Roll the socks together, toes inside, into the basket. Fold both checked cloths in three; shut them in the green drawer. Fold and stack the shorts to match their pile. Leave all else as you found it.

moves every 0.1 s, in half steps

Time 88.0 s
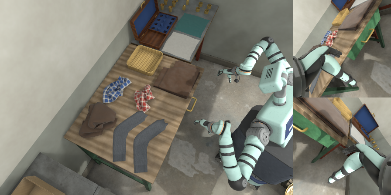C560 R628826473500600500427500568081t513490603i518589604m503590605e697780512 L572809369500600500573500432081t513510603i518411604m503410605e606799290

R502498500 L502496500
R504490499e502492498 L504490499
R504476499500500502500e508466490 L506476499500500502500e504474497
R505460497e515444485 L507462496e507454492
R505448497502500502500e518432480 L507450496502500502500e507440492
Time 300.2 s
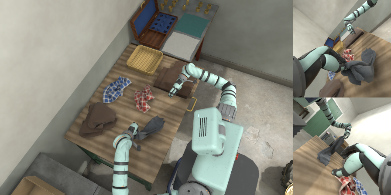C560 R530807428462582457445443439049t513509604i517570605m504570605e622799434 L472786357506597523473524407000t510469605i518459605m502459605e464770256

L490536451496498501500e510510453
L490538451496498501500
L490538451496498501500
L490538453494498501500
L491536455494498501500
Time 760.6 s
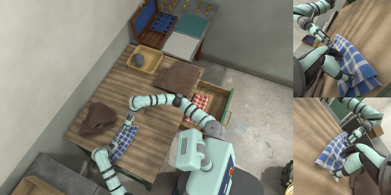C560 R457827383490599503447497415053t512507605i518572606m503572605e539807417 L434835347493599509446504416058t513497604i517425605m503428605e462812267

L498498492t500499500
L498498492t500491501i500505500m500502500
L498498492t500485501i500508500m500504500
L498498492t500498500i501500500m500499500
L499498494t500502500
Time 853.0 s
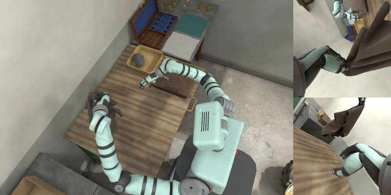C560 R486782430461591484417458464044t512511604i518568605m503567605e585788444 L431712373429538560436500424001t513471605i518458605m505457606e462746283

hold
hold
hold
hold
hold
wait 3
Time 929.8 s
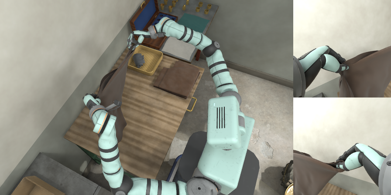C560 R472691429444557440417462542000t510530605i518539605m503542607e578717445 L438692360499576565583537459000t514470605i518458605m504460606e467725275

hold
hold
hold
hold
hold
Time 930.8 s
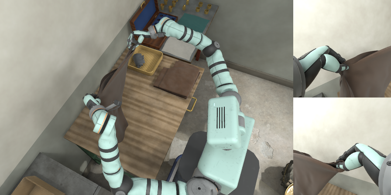C560 R472691429444557440417462542000t510530605i518539605m503542607e578717445 L438692360499576565583537459000t514470605i518458605m503460606e467725275

hold
hold
hold
hold
hold
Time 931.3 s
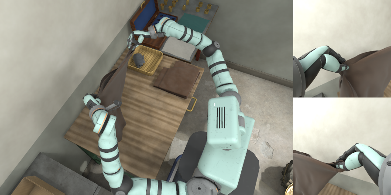C560 R472691429444557440417462542000t510530605i518539605m503542607e578717445 L438692360499576565583537459000t514470605i518458605m504460606e467725275

hold
hold
hold
hold
hold
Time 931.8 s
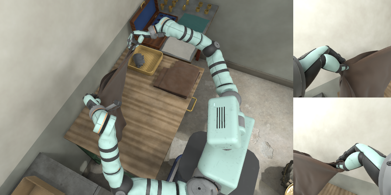C560 R472691429444557440417462542000t510530605i518539605m503542607e578717445 L438692360499576565583537459000t514470605i518458605m504460606e467725275

hold
hold
hold
R503492495500504498500 L507506496504500497500
R503486493500508498500e499484496 L513518495505498495500
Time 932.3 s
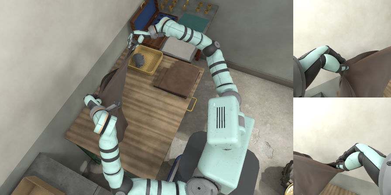C560 R472691429443557441418463544000t510530605i518539605m503542607e578716445 L439694360500575566584536459000t514470605i518458605m503460606e466726275

R500482492500512498500e505480495 L520528496509498492500
R500478490500516498500 L524534497512498489500
R501474487500518498500 L526540499514498489500e498554488
R501474487497520496500 L527544501514498487500e498556492
R499476488497522496500 L529542502514498487500e500550492
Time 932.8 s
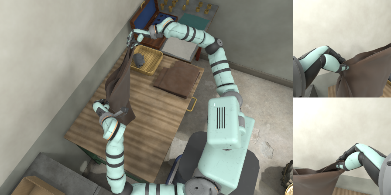C560 R471685427435558450426466557000t510530605i518539605m503542607e579710443 L445705361505566575588532466000t514470605i518458605m503460606e466738271

R498474488500522498500 L529540504514496487500e503548493
R499474486500520498500 L528538504514496487500
R501476485497520496500 L528538506514498487500
R499478486498520498500 L528538508516496488500
R499480484500520498500 L528536508516492490500
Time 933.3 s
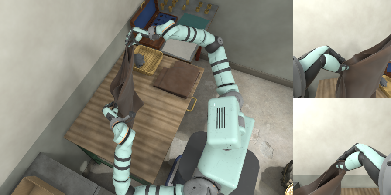C560 R470680425428558463438469572000t510530605i518539605m503542607e578703440 L452716364508554584593526474000t514470605i518458605m503460606e467752270

R497480484500518498500 L531536510519490492500
R497480486498516498500 L531536512521488492500
R497480484498516500500 L532534514521488494500
R497482484500518500500 L534532515521488494500
R497482484500518500500 L534532515521488494500
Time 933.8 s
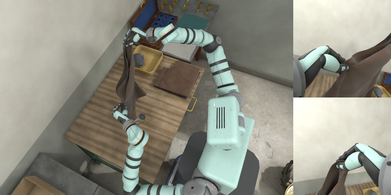C560 R468676422423559474450470581000t510530605i518539605m503542607e573698436 L460726368501536593597523490000t514470605i518458605m504460606e472768274

R497482484500516500500 L532532518521488494500
R495482485500516498500 L533530520521486494500
R495482485498518498500 L531528522521486494500
R495482485498518500500 L529526522521488494500
R495482485500516500500 L527524523521488494500m501512493
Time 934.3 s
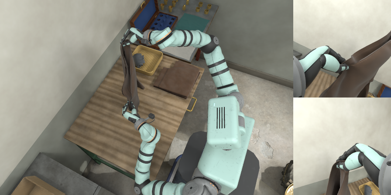C560 R466672418421559486463472589000t510530605i518539605m503542607e568693431 L468734375491517598598517506000t514470605i518458605m504460605e483784283

R495484485500518500500 L524520526521486494500
R495482485500520500500 L520518528521486494500e541528530
R495482485500520500500 L521516530521488494500e536522527
R493484485498520500500 L519516531523490495500
R491484486498520500500 L517516533523490495500
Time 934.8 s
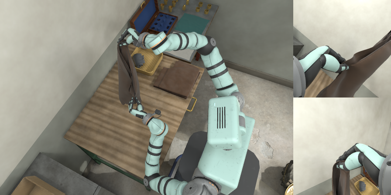C560 R464668416420559500480473594000t509530605i518539604m503542607e562687424 L473739384480497598598509520000t514470605i518458605m504460606e495792291

R491484486500520500500 L515514534523490495500
R491486486500520500500 L515510534522490495500
R491486488500518500500 L513508532520490496500e527504533
R496488489500516500500 L509504525516492497500e518498527
R498488490500512502500 L508502517512496498500
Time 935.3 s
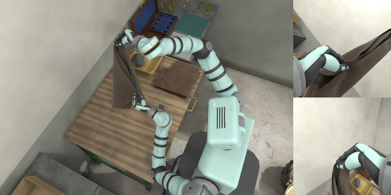C560 R461666414421560513496474597000t509530605i518539604m503542607e555683414 L475742393471480594596501529000t514470605i518458605m504460606e504795300

L506500509
hold
hold
hold
hold
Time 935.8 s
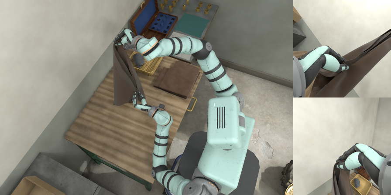C560 R461665414421559514498474596000t509530605i518539604m503542607e555682413 L476742394471479593596500529000t514470605i518458605m504460606e505795302

hold
hold
hold
hold
hold
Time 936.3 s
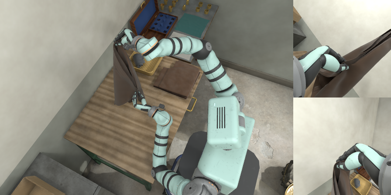C560 R461665414421559514498474596000t509530605i518539604m503542607e555682413 L476742394471479593596500529000t514470605i518458605m504460606e505795302

hold
R501496494
hold
hold
hold
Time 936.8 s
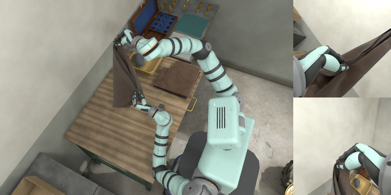C560 R461665414421559514498474596000t509530605i518539604m503542607e554682413 L476742394471479593596500529000t514470605i518458605m504460606e505795302

hold
hold
Lt502471486i497517491m501507495
Lt500490495i499501498m500493499
Lt499507499i500486501m499485500
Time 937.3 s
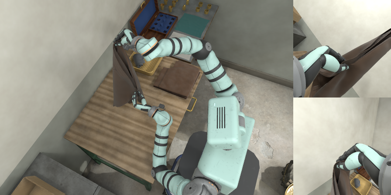C560 R461665414421559514498474596000t509530605i518539604m503542607e554682413 L476742394471479593596500529001t514470605i518456606m505456605e505795302

Lt498511500i499484500m498485500
Lt498513500i499484499m498485500
Lt499508500i499492499m499492500
Lt500502500i500498500m500497500
hold
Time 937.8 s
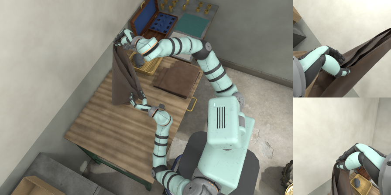C560 R461665414421559514498474596000t509530605i518539604m503542607e554682413 L476742394471479593596500529028t512481604i517440605m503440605e505795302

hold
Li500501500m500501500
L503496495
L507496494
L507498494
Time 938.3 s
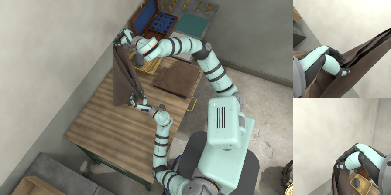C560 R461665414421559514498474596000t509530605i518539604m503542607e554682413 L476742393471479593596500529026t513480605i518441605m504441605e505795301

L507498494e491496498
L507498492e491496496
L507498492e498500498
L507496494
hold
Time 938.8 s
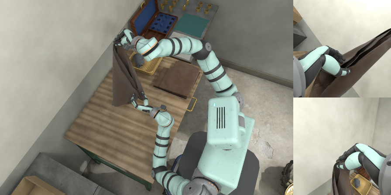C560 R461665414421559514498474596000t509530605i518539604m503542607e554682413 L478742393471479593596500529026t513480605i518441605m504441605e505795301

hold
hold
hold
hold
hold
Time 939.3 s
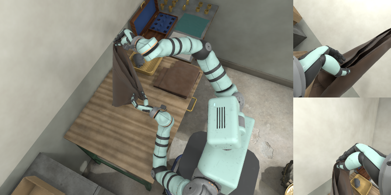C560 R461665414421559514498474596000t509530605i518539604m503542607e554682413 L478742393471479593596500529026t513480605i518441605m504441605e505795301

hold
L500498498
L498500500
L496500501
L496498501
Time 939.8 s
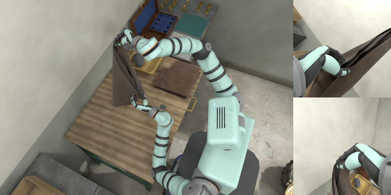C560 R461665414421559514498474596000t509530605i518539604m503542607e554682413 L477742393471479593596500529026t513480605i518441605m504441605e504795301

hold
hold
hold
Lt500496500i500504500m500504500
Lt500495500i500505500m500505500
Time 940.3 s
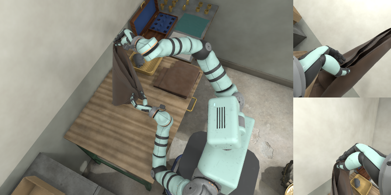C560 R461665414421559514498474596000t509530605i518539604m503542607e554682413 L477742393471479593596500529023t513479605i518443605m504443605e504795301

L501498496t500495500i500506500m500505500
Lt500495500i500506500m500505500
Lt500495500i500506500m500505500
Lt500495500i500506500m500505500
Lt500495500i500506500m500505500
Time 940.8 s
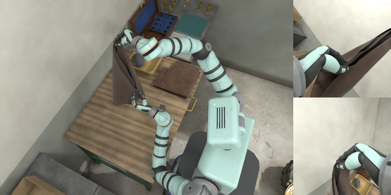C560 R461665414421559514498474596000t509530605i518539604m503542607e554682413 L477743393471479593596500529007t513471605i518452606m504451605e504795301

Lt500495500i500506500m500505500
Lt500495500i500507499m500505500
Lt500494500i500507499m500506500
Lt500493500i500507498m500506500
Lt500495499m500506499
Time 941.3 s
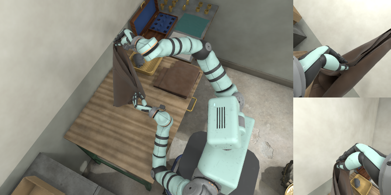C560 R461665414421559514498474596000t509530605i518539604m503542607e554682413 L477743393471479593596500529000t512469606i519457606m503457607e504795301

Lt501486495i499510496m500505497
Lt503472489i497517492m501509495
Lt505462480i496524487m501512492
Lt506461479i495524486m501513492
hold
